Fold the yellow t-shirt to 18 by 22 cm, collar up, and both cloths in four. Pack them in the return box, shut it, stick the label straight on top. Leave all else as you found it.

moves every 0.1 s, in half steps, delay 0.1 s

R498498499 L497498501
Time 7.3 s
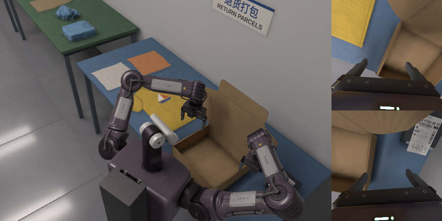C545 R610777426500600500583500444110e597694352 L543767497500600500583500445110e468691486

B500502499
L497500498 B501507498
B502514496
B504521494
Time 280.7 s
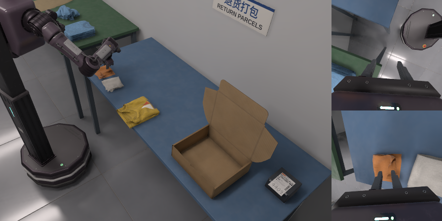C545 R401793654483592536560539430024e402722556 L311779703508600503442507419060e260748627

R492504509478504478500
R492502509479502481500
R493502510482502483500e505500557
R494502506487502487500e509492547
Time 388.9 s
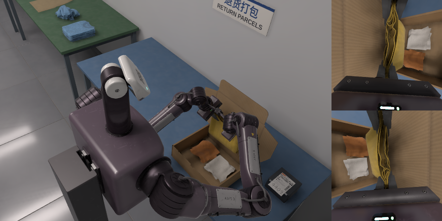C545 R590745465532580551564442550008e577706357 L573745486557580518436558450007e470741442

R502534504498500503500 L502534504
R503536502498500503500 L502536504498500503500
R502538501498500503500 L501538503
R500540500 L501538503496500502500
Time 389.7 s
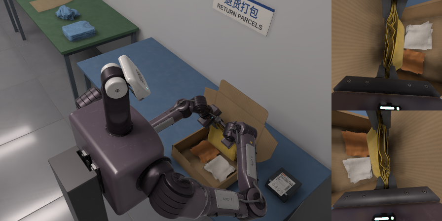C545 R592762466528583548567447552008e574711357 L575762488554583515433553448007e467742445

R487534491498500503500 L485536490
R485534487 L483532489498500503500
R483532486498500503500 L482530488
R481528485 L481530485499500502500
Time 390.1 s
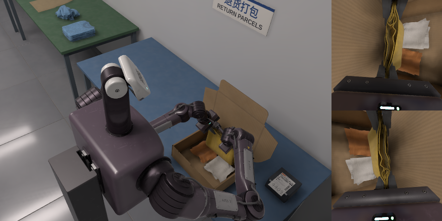C545 R589770465526584547568449553008e573713355 L573770486552584514432551447007e464744445

R478528483499500502500 L480528484497500501500
R475526483497500501500 L475526483496500502500
R473524482 L473526482
R473524482498500503500 L475526480499500502500
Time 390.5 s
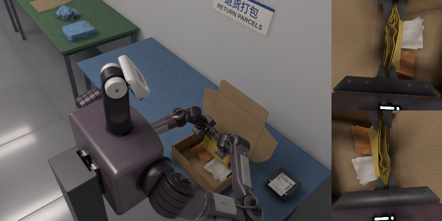C545 R585777461525585546569451553008e572716352 L569777483551585513431549446007e459746443

R473524479 L475524480499500502500
R473526479 L475524480
R475524480499500502500 L473526479498500503500
R475524480 L475524480
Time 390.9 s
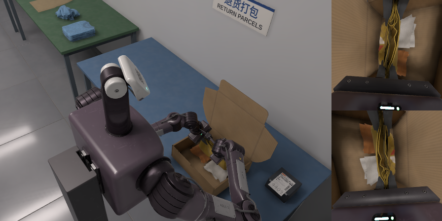C545 R580783457524586545570452554008e570718349 L563783478550586512431548446007e452747441

R476524482499500502500 L476524482
R475524480 L473524482e476504489
R475522480 L473522482499500502500
R476520482499500502500 L476520482
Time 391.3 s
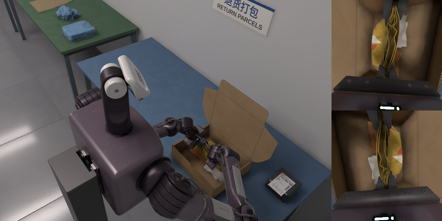C545 R574788453523587544570454554008e569720345 L558788474549587512430547445007e446748439

R480518484 L480518484
R485514490 L486514488
R488508492 L488508492
R493502496
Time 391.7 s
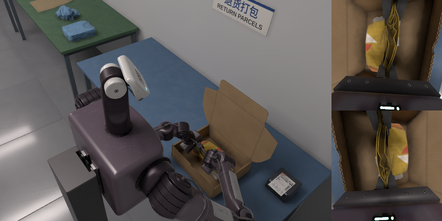C545 R570793450523587544570454554008e568722343 L554793471548587511430546445007e441749438

R497500498 L497500498
L498500499
hold
hold
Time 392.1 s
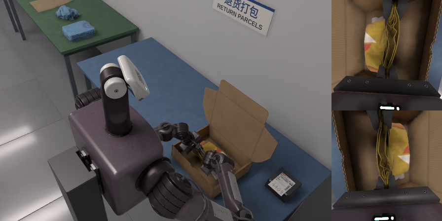C545 R570793449523587544570454554008e568722342 L553793471548587511430546445007e441749438

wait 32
R502494501 L502494501
R506490506 L506490506
R510484509 L510484509
R513480509e510490514 L512480511
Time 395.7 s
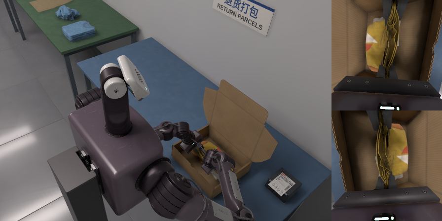C545 R571792450523587544570454554008e568722343 L554792472548587511430546445007e442749438

R517476511 L515476513
R520472513 L519472515
R520470516501500498500 L519470515
R518470517 L519470515
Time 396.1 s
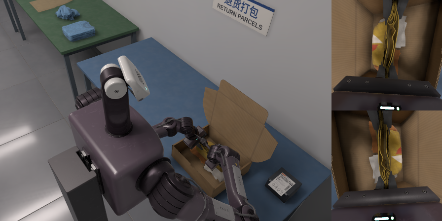C545 R575786453523587544570454554008e570720345 L558787475548587511430546445007e447749438

R516470516 L519470515501500498500
R519470515 L519470515
R522470515501500498500 L519470515
R519470515 L519468515501500498500
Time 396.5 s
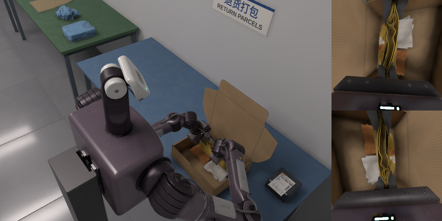C545 R580780457523587544570453554008e571718349 L563780478549586512430547446007e453748440

R519468515501500498500 L519470515
R517468514501500498500 L516470516501500498500
R517468514501500498500 L517468514
R516468516501500498500 L517468514501500498500
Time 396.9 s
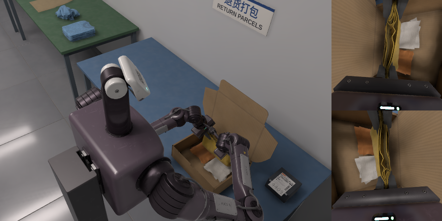C545 R584773460525586545569452554008e572716352 L568774482550586512431548446007e459746441

R517468514501500498500 L517468514501500498500
R517468514501500498500 L517468514501500498500
R517466514501500498500 L519466515501500498500
R519464515501500498500 L519464515501500498500
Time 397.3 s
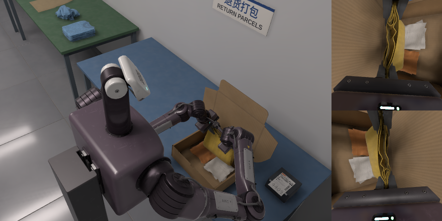C545 R589767464526585546569450553008e573713355 L572767485551585513431549447007e465744443

R517466514501500498500 L517466514501500498500
R515472513501500498500 L514472515501500498500
R517490514 L514490515501500498500
R517510514 L515512513
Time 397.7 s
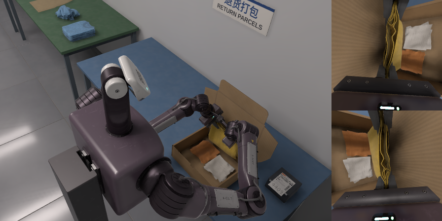C545 R593761467527584547568449553008e574710358 L577761489552584514432551447007e470741445

R509526508 L509526508
R499534502 L501534503
R492536494499500502500 L492536494499500502500
R488534489 L486534488
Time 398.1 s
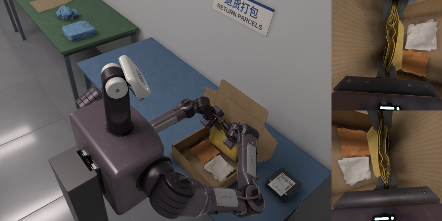C545 R595767469526584547568449553008e573711360 L579767490552584514432551447007e470740448

R483534486499500502500 L483532489499500502500
R480530487 L482528488
R478526485499500502500 L480528484499500502500
R478526483 L476526482498500503500
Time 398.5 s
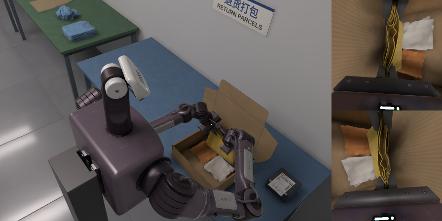C545 R592774466525585546569451553008e572714358 L575775488551585513431549447007e466742447

R475524480499500502500 L473524482
R472524477498500503500 L472522481499500502500
R471520478 L471522478
R473522479499500502500 L473522479497500501500e481506482
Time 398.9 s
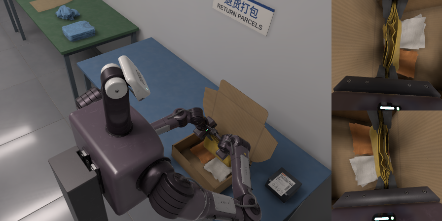C545 R586780462524586545570452554008e571717354 L570780484550586512430548446007e461745445

R473522479499500502500 L473522479e483506482
R473522479 L473522479499500502500
R475522480499500502500 L473524479
R475522480 L475522480499500502500
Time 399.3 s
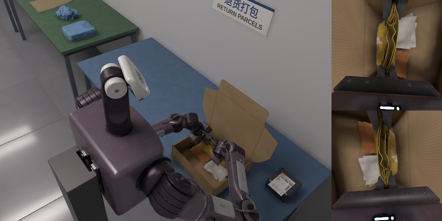C545 R581785458523586545570453554008e570719350 L564786479549587511430547446007e455747441

R472522481499500502500 L473520482
R471522478 L473520479499500502500
R471518478497500501500e500502490 L471520478
R473516479 L473516479499500502500
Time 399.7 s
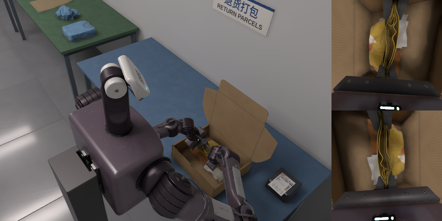C545 R575791453523587544570454554008e569721346 L559791475548587511430545445007e448748440

R473514482 L475514480
R478512483 L475512483
R483506486 L482508488
R488504489 L487504491
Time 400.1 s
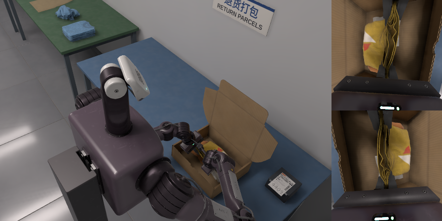C545 R570794449523587543570455555008e568722343 L553794471547587511429545445007e442749438

R492502494 L493500496
L497500498
hold
hold
hold
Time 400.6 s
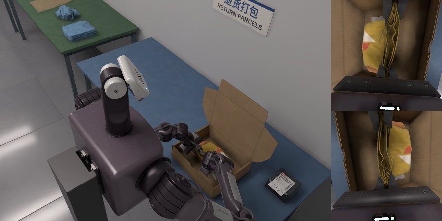C545 R569794449523587543570455555008e568722342 L552794470547587510429545445007e440749438

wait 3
R502500501 L500498500
R502500504 L503500502
R506500506499500502500 L506500506
R508500506 L507500507
R510504507499500502500 L509502508499500502500
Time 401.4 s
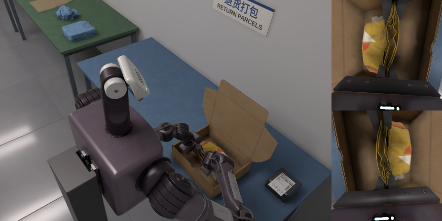C545 R570794449522587543571455555008e568722343 L553794471547587510429545445007e441749438

R507506507 L510506507
R507506507498500503500 L508506506497500501500
R507508507 L507508504496500502500
R506508506498500503500 L504508505498500503500
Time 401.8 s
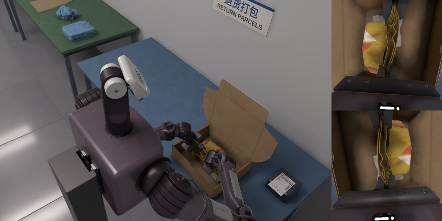C545 R572796451521588542571457555008e568722345 L556796473547588509429544445007e445749439

R503510502498498503500 L502510504498500503500
R502508501 L503508502
R500504500499500502500 L502506501499500502500
R500502500
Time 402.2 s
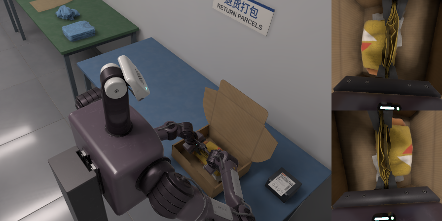C545 R574798452519589541572459556008e567722347 L557798474545589508428541444007e448748439

hold
hold
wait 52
R497496498 L497496498
R493494496 L493494496
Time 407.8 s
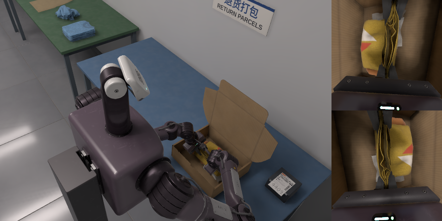C545 R574799452518589541572459556008e567722348 L557798474544589508428541444007e448748439

R492492494 L492494494
R490490493 L490492493
R487490491 L488490492
R485490490500502500500 L485490490
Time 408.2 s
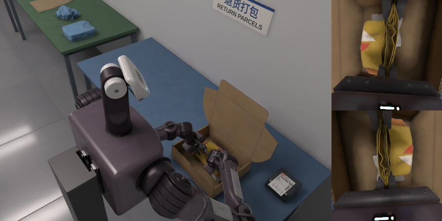C545 R573797451518589541572459556008e567722346 L556797473544589508428541444007e447749439

R486492488 L485492490
R486494488499500502500 L483494489499500502500
R485494487 L483494489
R483494489499500502500 L485496490499500502500
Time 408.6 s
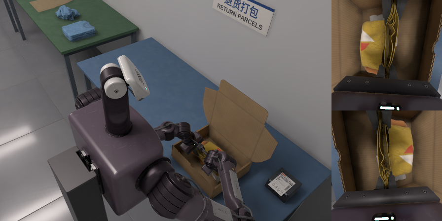C545 R570796449519589541573460556008e567722344 L553796471544589508428540444007e444749437

R483496489 L485496490
R487498491499500502500 L487496491499500502500
R490498493 L490498491
R492498494 L493498493
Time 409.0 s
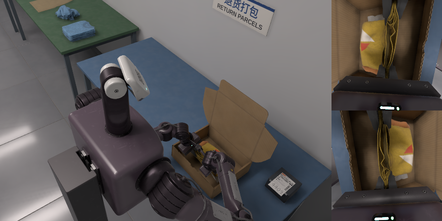C545 R567795447518590540573461556008e567723343 L550795468543590507427539444007e442749435

hold
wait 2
R498498499500500500540 L497500501500500500540
R498498499500500500540 L497500501500500500540
R498500499500500500540 L498498499500500500540
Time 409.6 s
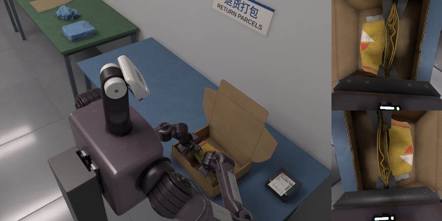C545 R566795446518590540573461556008e567723342 L549795468543590507427539444007e441749435

R498500499500500500537 L498498499500500500540
L498498499500500500531
hold
hold
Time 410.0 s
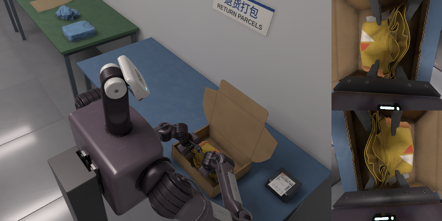C545 R566795446518590540573461556050e567723342 L549795468543590507427539444047e441749435

hold
hold
hold
hold
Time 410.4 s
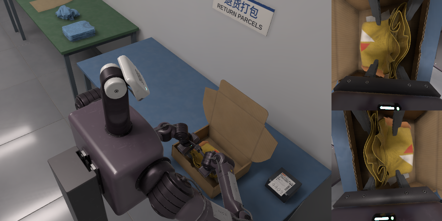C545 R566795446517590540573461556050e567723342 L549795468543590507427539444050e441749435

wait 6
R497494498 L497496498
R493490496 L493490496501500498500
R492484494501500498500 L490484493502500497500
R488480492501500496500 L488480492502500497500
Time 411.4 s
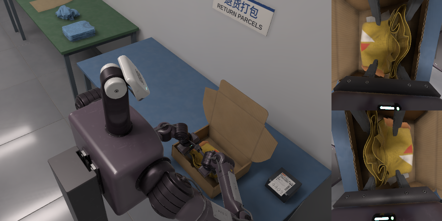C545 R566794446517590540573461556050e567723342 L549794467543590507427540444050e440749435

R487476491502500494500 L487478491502500497500
R485474490 L485474490502500497500
R485474487502500497500 L483472489503500495500e482500490
R485474487503498495500 L483474489503500495500e480498491
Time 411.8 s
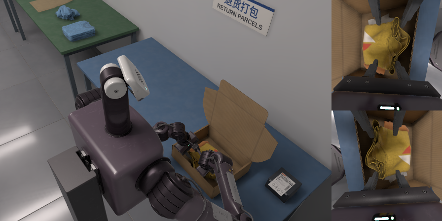C545 R563789444520589541572458555050e567722339 L546789466546589509428542445050e436749434

R483476486503498495500 L482476488503500495500e478498497
R484476484503500495500 L481476489505500496500e474498502
R485474483504500493500 L478476493505500496500e474498502
R487474484504500493500 L480474494503500495500
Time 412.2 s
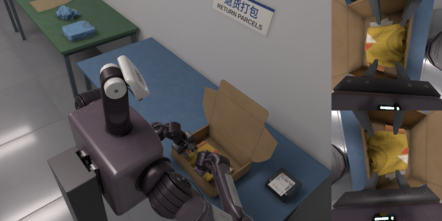C545 R560784441523587544570454555050e568721336 L543784463549587512430547446050e430749433

R490474486 L483474493503500495500
R493472488503500499500 L488472497
R495472489e507490497 L489472498
R496472492 L489470498
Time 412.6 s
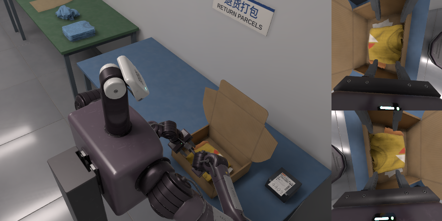C545 R558778438526585546568450553050e568720332 L539778462551585514431550447050e426748432

R494468494 L489470498
R494468494 L491468499
R496470495 L492470497
R498474496 L494474498
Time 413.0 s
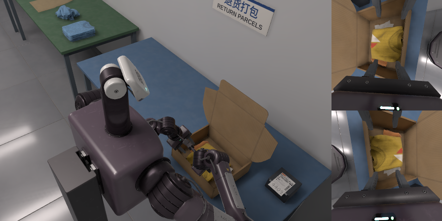C545 R557771436525585547568450553050e569719333 L537771462551585514431550447050e427749428

R497478498 L496480499
R498484499 L497486501
L497492501
hold
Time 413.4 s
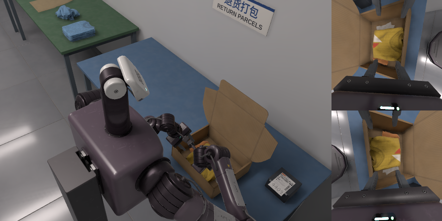C545 R557767436525585546568450553050e570718335 L537767462551585514431550447050e429749424

R498498499
hold
R500498500498500499494 L499498502500500500494
R509500501 L503500509
R518504505498502503500 L507504522498500503500
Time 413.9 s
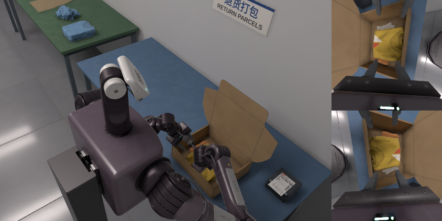C545 R557766436526585546568450554050e570718335 L537766462551585514431550447050e430749424

R533508508494502506500 L513508538496498507500
R547514512492500504500 L520512549496498509494
R556520516491500506494 L525520556495498511500
R561524517490502508500 L529526561495498511494
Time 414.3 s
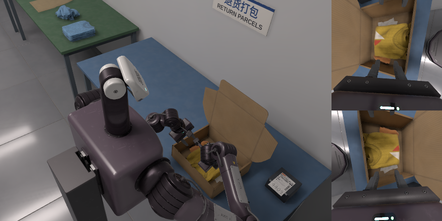C545 R565769438524587542570455555044e571717337 L540769470547587512429545446038e441749421

R560530519490502508494 L530530559495498511500
R555534523491502506500 L531532555496498509494
R552540523492502504494 L532538548497498508500
R549544521493502503500 L530546545500498507494
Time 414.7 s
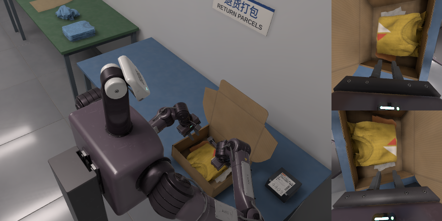C545 R579776442519592535573463557032e572716343 L548776483539592508427537443026e455748429

R543546519494502501494 L528548538501498506500
R537544517496500502500 L525546531499500504494
R525536512496500502494 L520536521498500503500
R516526508 L514524512
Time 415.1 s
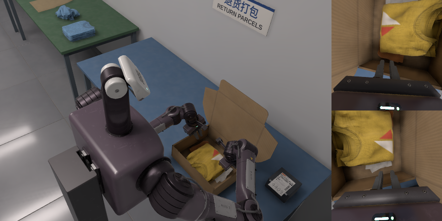C545 R589786447516594531575468558020e571717350 L555787492534594508425532442014e460746440

R507512504 L506512506502500501500
hold
hold
hold
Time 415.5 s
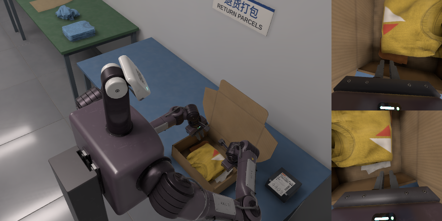C545 R592790448516594530575469558014e571717353 L557790494533594508425531442014e462745444

hold
R500504500 L498504499500498500500
R500508500498502499500 L498508499502498501500
R497510501 L498510499
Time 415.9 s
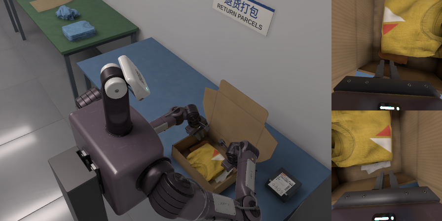C545 R592790448516594530575469558014e571717353 L557791493533594508425531441014e461745444

R497508501498500499500 L497508501502500501500
R498508499497500498500 L497508501503498502500
R498508499 L498508499
R497510501 L498510499502500501500
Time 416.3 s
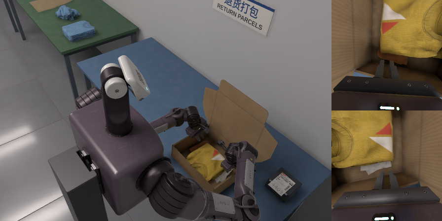C545 R592793449517595528575469558014e570717354 L557793494531594510425531441014e460745445

R498510499498502499500 L500510500502500501500
R498508499 L500510500503498502500
R498508499497500498500 L497508501
R498510499 L497508501502500501500
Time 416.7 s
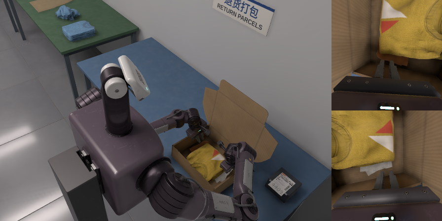C545 R592795449518595527576469558014e570718355 L557796494530595512425531441014e460745447

R497510501499500497500 L498510499502500501500
R497510501499502497500 L498510499503498502500
R498508499498502499500 L497508501
R498508499 L497508501502500501500
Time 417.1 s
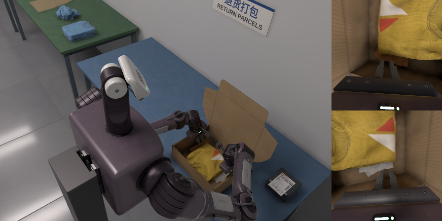C545 R592798449520595525575469558014e569719357 L557798494528595514425531441014e459744448

R500510500498500499500 L498508499
R498510499 L500510500502498501500
R498508499 L500510500
R498510499498500499500 L498508499502500501500
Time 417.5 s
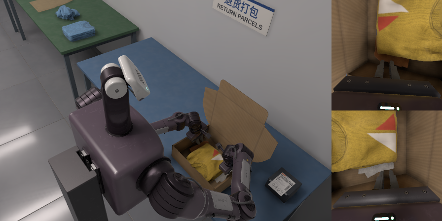C545 R592800449520595524575469558014e568719358 L557800494527595515425531441014e459744450

R498510499 L497510498
R497508501 L498510499
R498508499498502499500 L498510499
R498508499 L500508500502500501500
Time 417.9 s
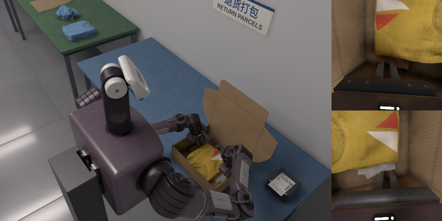C545 R592803449521595523575469559014e568720359 L557803494527595516425531441014e459744450

R500508500 L499508502
R498510499499500497500 L497508501502498501500
R498510499 L498510499
R497508501 L498508499
